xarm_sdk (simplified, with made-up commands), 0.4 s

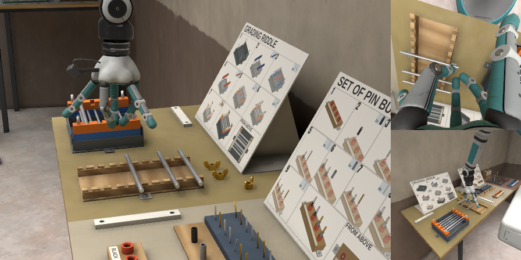R 485 -191 115, -7 -8 -99, 72 69 -11, 15, tips 0 -15 146, 108 -35 133, 9 13 147, -9 13 146, -113 -37 129. Base. Camera 145 -1547 578, 34 88 -33, 93 -37 -1
arm.set_servo_cartesian([485.1, -191.2, 115.4, -173.9, 0.2, 133.6])
arm.set_gripper_position(80)
arm.move_thumb(0.0, -15.4, 146.3)
arm.move_index(108.4, -35.3, 133.2)
arm.move_middle(8.8, 12.8, 147.1)
arm.move_ring(-8.9, 12.5, 146.1)
arm.move_little(-112.6, -36.6, 129.4)
base.move(0.0, 0.0, 0.0)

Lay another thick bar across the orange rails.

arm.set_servo_cartesian([493.9, -254.3, 115.5, -178.2, 0.0, 99.7])
arm.set_gripper_position(81)
arm.move_index(112.4, -36.6, 129.1)
arm.move_middle(9.1, 13.3, 146.4)
arm.move_ring(-9.7, 13.4, 146.1)
arm.move_little(-112.6, -36.6, 129.6)
